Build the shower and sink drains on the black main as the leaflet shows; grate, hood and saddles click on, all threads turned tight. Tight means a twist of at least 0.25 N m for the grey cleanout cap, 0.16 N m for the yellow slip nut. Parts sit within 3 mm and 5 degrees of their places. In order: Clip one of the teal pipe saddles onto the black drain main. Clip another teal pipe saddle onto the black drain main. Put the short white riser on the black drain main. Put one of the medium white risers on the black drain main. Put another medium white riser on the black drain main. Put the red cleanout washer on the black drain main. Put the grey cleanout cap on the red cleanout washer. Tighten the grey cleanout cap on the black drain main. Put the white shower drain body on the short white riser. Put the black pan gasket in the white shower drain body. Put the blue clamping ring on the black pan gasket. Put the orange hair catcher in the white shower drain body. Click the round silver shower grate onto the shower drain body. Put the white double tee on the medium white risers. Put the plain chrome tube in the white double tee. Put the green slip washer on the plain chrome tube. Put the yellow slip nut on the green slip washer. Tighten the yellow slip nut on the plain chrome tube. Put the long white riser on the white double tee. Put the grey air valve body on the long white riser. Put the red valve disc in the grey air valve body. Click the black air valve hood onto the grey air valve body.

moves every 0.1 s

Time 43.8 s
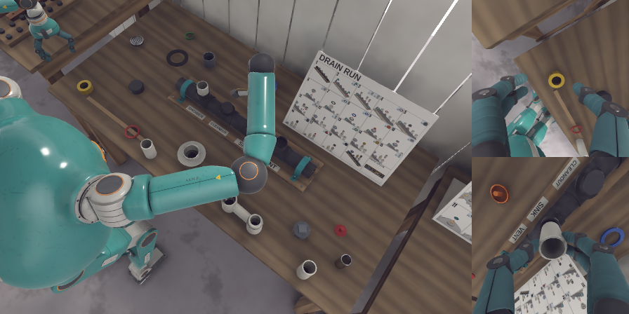C563 R516736408500600503487497599031t500477644i512525646m488526646e508690333 L338737475500600500593500537071t500545645i512456646m488456647e274668437

R499511500
R500512500
R501512500
R500515500
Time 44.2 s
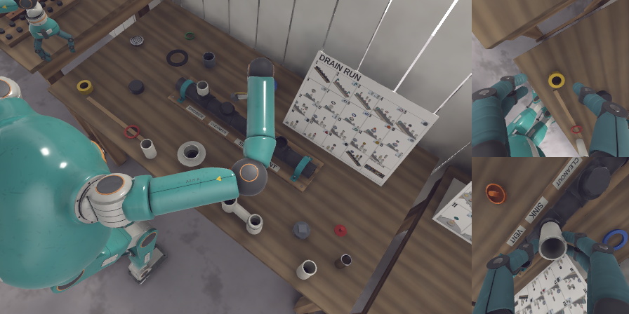C563 R516740408500600504487496599031t500478644i512525646m488526646e508692332 L338737475500600500593500537071t500545645i512456646m488456647e274668437

R500519500
R501521500
R501516500
R501513500t500540476i500466485m500465485
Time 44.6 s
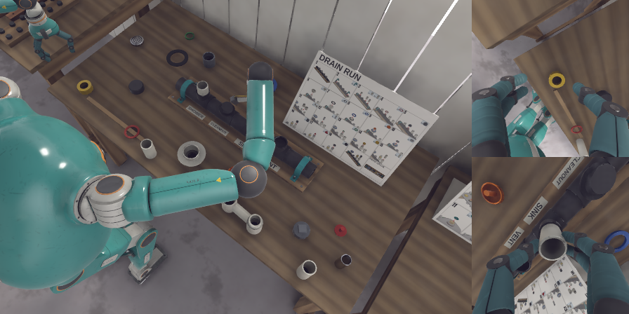C563 R516743408500600504487496599031t500478644i512524646m488526646e508694332 L337737475500600500593500537071t500545645i512456646m488456647e274668437

R501508500
R501503500
R501502500
hold
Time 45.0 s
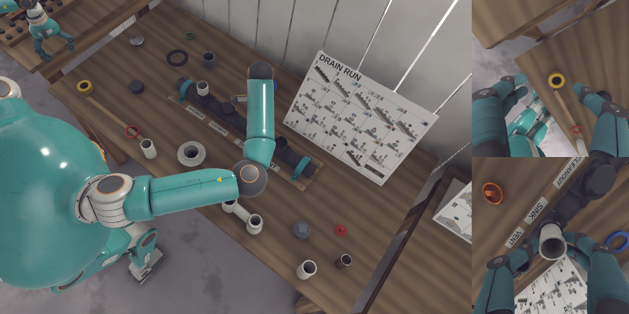C563 R516742408500600503487497599031t500478644i512525646m488526646e508694332 L338737475500600500593500537071t500545645i512456646m488456647e274668437

hold
R501502500t500522491i500482494m500481494
R501501500t500499500i500499500m500499500
R501500500t500499500i500501500m500501500
R501498500t500498500i500502500m500502500
R500488500t500498500i500503500m500503500
R500476500t500493500i500506500m500506500
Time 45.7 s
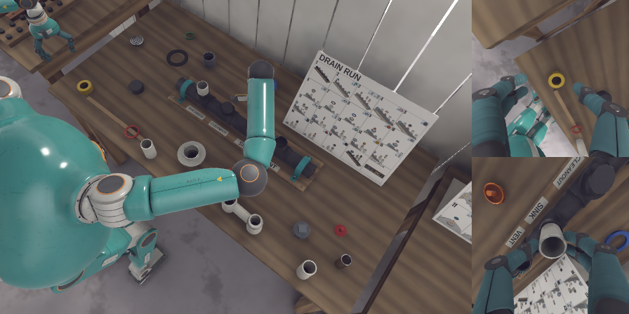C563 R516740408500600503487497599038t500474644i512528647m488529647e508693333 L338737475500600500593500537071t500545645i512456646m488456647e274668437

R500470500t500491501i500506500
R499473499t500494501i500504500m500503500e499485502
R499484500i500501500
R500495500
